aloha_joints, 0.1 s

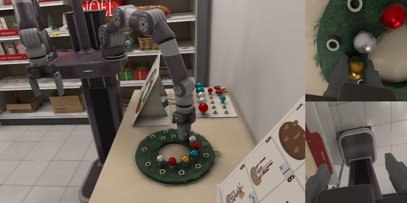R joints -29 10 26 110 0 35 29, 349 -28 262, 0 0 -100, 0 -100 0, 94. L joints 48 58 25 72 0 26 1, 357 522 43, 0 -1 -100, 76 -64 0, 28. Torso joints 819. Base. Camera 1136 501 616, -88 -12 -46, -9 99 -8
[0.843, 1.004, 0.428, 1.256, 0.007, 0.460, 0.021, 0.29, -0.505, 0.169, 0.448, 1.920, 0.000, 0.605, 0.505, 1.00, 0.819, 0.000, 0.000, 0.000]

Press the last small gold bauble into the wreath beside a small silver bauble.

[0.842, 1.017, 0.427, 1.245, 0.007, 0.458, 0.023, 0.00, -0.505, 0.172, 0.447, 1.917, 0.000, 0.607, 0.505, 1.00, 0.819, 0.000, 0.000, 0.000]
